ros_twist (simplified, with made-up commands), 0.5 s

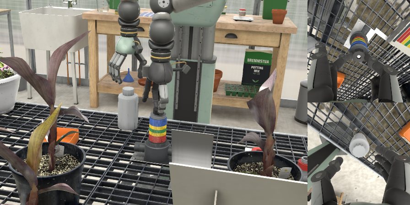R 351 -163 949, -1 1 -100, 72 -70 -1, 78, tips 0 -48 145, 23 47 146, 0 47 147, -23 46 147. L 552 -6 921, 0 0 -100, 87 49 0, 23, tips 0 21 144, 23 -84 143, 0 -19 146, -23 -84 143. Base. Camera 1621 218 1337, -92 -20 -34, -23 97 4

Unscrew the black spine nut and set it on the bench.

right_twist: {linear: {x: 0.000, y: 0.000, z: 0.000}, angular: {x: 0.00, y: 0.00, z: 0.00}}
right_gripper: {position: 0.078}
right_thumb: {thumb_x: 0.000, thumb_y: 0.000, thumb_z: 0.000}
right_index: {index_x: 0.000, index_y: 0.000, index_z: 0.000}
right_middle: {middle_x: 0.000, middle_y: 0.000, middle_z: 0.000}
right_ring: {ring_x: 0.000, ring_y: 0.000, ring_z: 0.000}
left_twist: {linear: {x: -0.002, y: 0.001, z: -0.001}, angular: {x: -0.01, y: 0.00, z: 2.22}}
left_gripper: {position: 0.008}
left_thumb: {thumb_x: 0.000, thumb_y: 0.000, thumb_z: 0.000}
left_index: {index_x: 0.000, index_y: 0.000, index_z: 0.000}
left_middle: {middle_x: 0.000, middle_y: 0.000, middle_z: 0.000}
left_ring: {ring_x: 0.000, ring_y: 0.000, ring_z: 0.000}
cmd_vel: {linear: {x: 0.000, y: 0.000}, angular: {z: 0.000}}
